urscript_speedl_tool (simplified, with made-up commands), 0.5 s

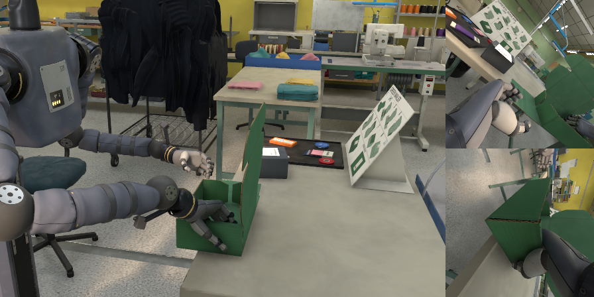R 15 567 907, 64 74 -20, 23 7 97, 7, tips 14 32 125, 21 53 125, 4 54 125, -13 53 122, -27 52 109. L -68 546 1321, 25 11 -96, -97 0 -26, 51, tips 15 -14 124, 21 -80 126, 4 -79 126, -12 -80 122, -28 -82 109. Base. Camera 591, 1 34 94, 100 -2 0

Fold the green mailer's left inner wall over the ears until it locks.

right: speedl(in_tool([0.000, 0.000, 0.000, 0.00, 0.00, 0.00]), a=5)
right: rq_move(255)
right: set_thumb([0.000, 0.000, 0.000])
right: set_index([0.000, 0.000, 0.000])
right: set_middle([0.000, 0.000, 0.000])
right: set_ring([0.000, 0.000, 0.000])
right: set_little([0.000, 0.000, 0.000])
left: speedl(in_tool([-0.111, -0.047, 0.067, 0.01, 0.06, -0.01]), a=5)
left: rq_move(122)
left: set_thumb([0.000, 0.000, 0.000])
left: set_index([0.000, 0.000, 0.000])
left: set_middle([0.000, 0.000, 0.000])
left: set_ring([0.000, 0.000, 0.000])
left: set_little([0.000, 0.000, 0.000])
set_base([0.000, 0.000, 0.000])
